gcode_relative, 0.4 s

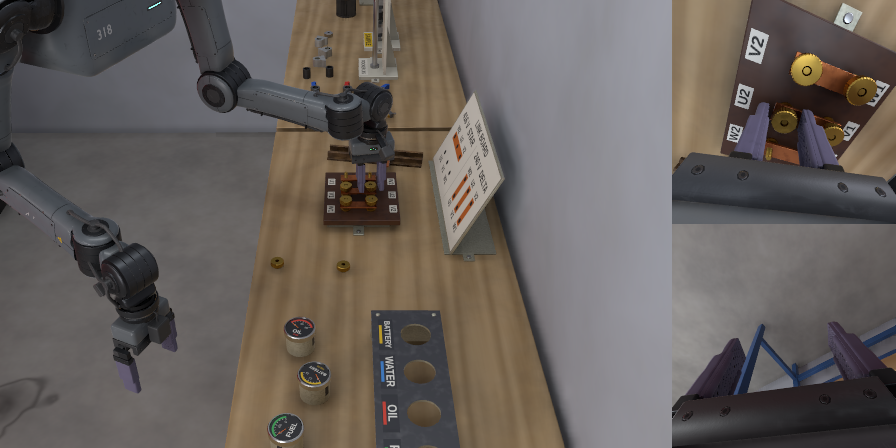R 250 -290 833, 0 0 -100, 0 100 0, 94. L 386 357 856, 0 0 -100, -83 -56 0, 35. Base. Camera 927 -953 1775, -35 73 -59, 90 43 -1

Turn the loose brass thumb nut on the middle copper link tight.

T2 G91 G1 X-0.2 Y0.1 Z0.1 A0.1 B0.2 C51.2 S34.8
